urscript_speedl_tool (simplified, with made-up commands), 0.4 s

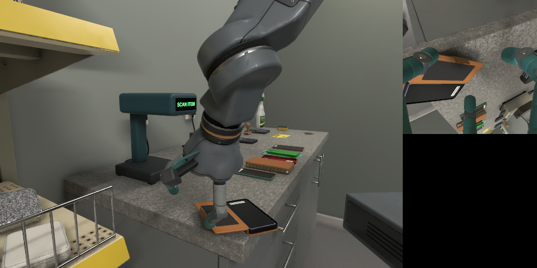R 1 182 408, -17 87 47, -29 -50 81, 85, tips 0 -50 147, 44 25 147, -44 25 147. Camera 248, 0 16 99, 100 0 0

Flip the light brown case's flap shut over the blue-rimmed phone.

speedl(in_tool([0.000, 0.001, 0.003, 0.00, 0.00, 0.00]), a=5)
rq_move(104)
set_thumb([0.000, 0.000, 0.000])
set_index([0.000, 0.000, 0.000])
set_middle([0.000, 0.000, 0.000])
